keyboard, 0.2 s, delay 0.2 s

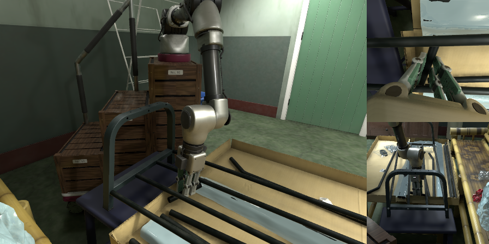R 16 451 563, -11 99 -2, 60 5 -80, 18. Camera 506, 1 36 93, 100 -2 0

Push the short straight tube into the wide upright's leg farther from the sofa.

> d6 s4 k1 e8 l1 x18
